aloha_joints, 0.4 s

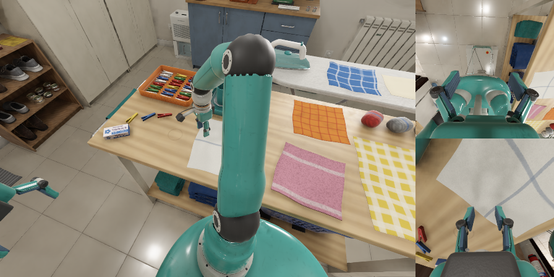R joints 53 11 111 -18 43 87, 277 -536 45, 0 0 -100, -78 63 0, 43. L joints -40 33 74 -15 87 43, 438 -32 268, 0 0 -100, 0 -100 0, 96. Torso joints 532. Camera 86 -70 641, 21 -57 -80, -94 -34 0
[-0.705, 0.576, 1.288, -0.264, 1.512, 0.752, 1.00, 0.926, 0.200, 1.935, -0.308, 0.751, 1.525, 0.45, 0.532]

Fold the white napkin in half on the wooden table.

[-0.705, 0.577, 1.287, -0.264, 1.513, 0.753, 1.00, 0.947, 0.252, 1.953, -0.333, 0.672, 1.525, 0.45, 0.532]
